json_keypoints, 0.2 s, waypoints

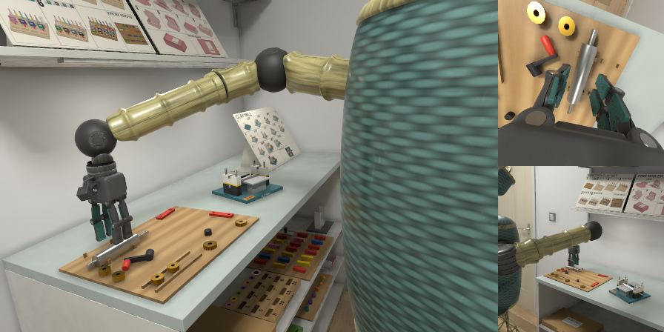R 698 278 68, 0 0 -100, 92 39 0, 47. Base. Camera -102 480 395, 76 -60 -24, -63 -77 -7
{"arm": {"points": [697.9, 278.5, 188.1, 667.2, 265.4, 68.1, 728.6, 291.4, 68.1]}, "base": [0.0, 0.0, 0.000]}

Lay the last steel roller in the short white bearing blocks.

{"arm": {"points": [698.2, 277.1, 183.3, 667.6, 264.0, 63.3, 728.9, 290.0, 63.3]}}
